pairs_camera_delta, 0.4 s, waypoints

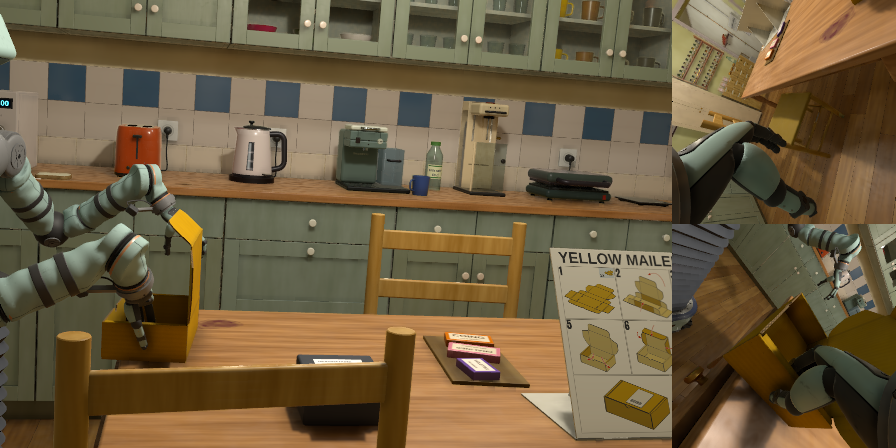R -333 205 1400, 12 98 14, 1 -14 99, 4, tips 13 33 104, 19 48 105, 4 50 104. L -376 72 1978, -2 94 35, -97 -11 24, 71, tips 12 3 105, 18 -81 105, 3 -81 105. Base. Camera 460, 8 -99 -14

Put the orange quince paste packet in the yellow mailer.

R: position x=+1 y=+0 z=+1 rotation rx=-0.1 ry=+0.0 rz=+0.1 grip=-4 thumb thumb_x=+6 thumb_y=+27 thumb_z=-15 index index_x=-2 index_y=-19 index_z=-9 middle middle_x=+0 middle_y=-11 middle_z=-5 | L: position x=+0 y=+1 z=+2 rotation rx=+0.0 ry=+0.0 rz=+0.0 grip=-1 index index_x=+0 index_y=+0 index_z=+0 middle middle_x=+0 middle_y=+0 middle_z=+0 | base forward=+45 left=+108 turn_left=-11.2
